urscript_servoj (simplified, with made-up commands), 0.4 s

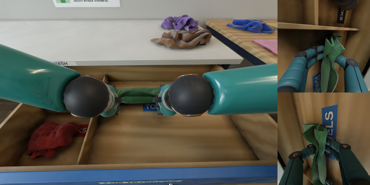R joints 54 35 -83 101 13 -71 -88, 461 -85 713, 60 1 -80, -80 -2 -60, 7, tips 0 -19 146, 12 4 146, -12 6 146. L joints 66 35 -98 101 -163 70 108, 459 93 712, 60 2 -80, 80 1 60, 8, tips 0 19 146, 12 -6 146, -12 -6 145. Torso joints 485. Base. Head 0 46. Camera 189 0 1043, 70 0 -72, 0 -100 0
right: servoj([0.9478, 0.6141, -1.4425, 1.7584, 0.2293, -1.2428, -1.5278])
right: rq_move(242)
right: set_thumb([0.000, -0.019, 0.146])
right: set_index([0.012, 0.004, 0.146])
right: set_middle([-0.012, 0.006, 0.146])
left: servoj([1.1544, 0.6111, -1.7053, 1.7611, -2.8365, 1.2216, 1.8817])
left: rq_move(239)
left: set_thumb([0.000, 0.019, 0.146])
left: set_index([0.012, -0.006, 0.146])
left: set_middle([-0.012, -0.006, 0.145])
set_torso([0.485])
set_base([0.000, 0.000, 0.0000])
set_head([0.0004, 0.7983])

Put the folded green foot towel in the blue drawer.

right: servoj([0.9614, 0.6216, -1.4317, 1.7703, 0.3096, -1.2498, -1.5571])
right: rq_move(132)
right: set_thumb([0.000, -0.041, 0.146])
right: set_index([0.012, 0.040, 0.146])
right: set_middle([-0.012, 0.041, 0.146])
left: servoj([1.1695, 0.6236, -1.6915, 1.7762, -2.7477, 1.2104, 1.8419])
left: rq_move(127)
left: set_thumb([0.000, 0.042, 0.146])
left: set_index([0.012, -0.041, 0.147])
left: set_middle([-0.012, -0.041, 0.146])
